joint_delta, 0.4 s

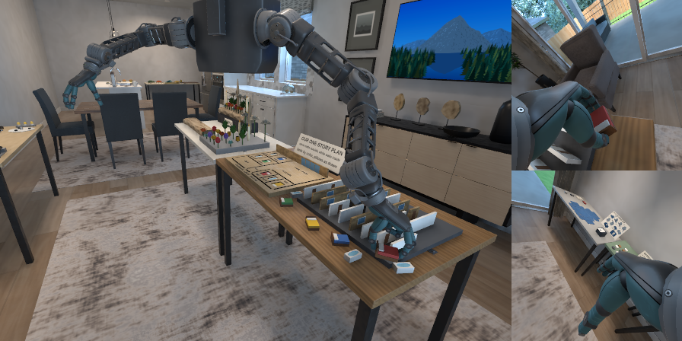R joints 78 110 -97 128 -115 39 -151, 391 -471 1207, 0 0 -100, 100 -1 0, 96, tips 15 -12 123, 21 106 124, 4 106 125, -13 107 122. L joints -20 55 -3 74 18 -62 106, 289 713 917, 1 1 -100, 12 -99 -1, 49, tips 15 -13 124, 23 -78 125, 6 -77 125, -10 -41 57. Torso joints 618. Base. Camera 970 705 1366, -79 -48 -37, -52 85 2

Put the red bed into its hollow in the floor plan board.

R500500500500499500501500 L389528527713479404575485t501484498i499508499m500509498r500500499 B500500500
